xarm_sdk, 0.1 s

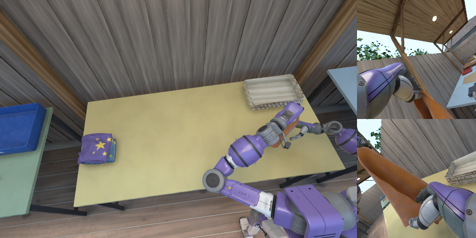R 449 -26 952, -43 87 -26, 90 44 0, 36, tips 15 22 125, 21 73 126, 4 73 125, -12 73 122. L 477 22 1181, 47 -67 -57, -33 47 -82, 0, tips 16 -39 125, 21 -50 126, 4 -53 126, -12 -47 121. Base. Camera 78 571 1943, 49 -1 -87, -12 -99 -6
right.set_servo_cartesian([448.7, -26.0, 952.2, 179.9, -75.2, 116.3])
right.set_gripper_position(321)
right.move_thumb(15.0, 21.6, 124.6)
right.move_index(21.1, 72.8, 125.7)
right.move_middle(3.8, 72.7, 125.1)
right.move_ring(-12.4, 73.2, 122.1)
left.set_servo_cartesian([476.6, 22.2, 1181.3, -124.9, 0.0, -144.8])
left.set_gripper_position(0)
left.move_thumb(16.0, -38.7, 125.1)
left.move_index(20.8, -50.2, 125.6)
left.move_middle(3.6, -53.1, 125.8)
left.move_ring(-12.4, -46.5, 121.2)
base.move(0.0, 0.0, 0.0)

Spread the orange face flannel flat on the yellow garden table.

right.set_servo_cartesian([448.7, -26.0, 952.2, 180.0, -75.2, 116.3])
right.set_gripper_position(318)
right.move_thumb(15.2, 21.3, 124.6)
right.move_index(21.1, 72.8, 124.8)
right.move_ring(-12.4, 73.0, 122.0)
left.set_servo_cartesian([476.6, 22.2, 1181.4, -124.9, 0.0, -144.8])
left.move_thumb(19.6, -75.0, 106.4)
left.move_index(18.9, -28.6, 115.0)
left.move_middle(4.8, -42.3, 120.3)
left.move_ring(-12.4, -46.4, 121.1)
base.move(0.0, 0.1, 0.0)
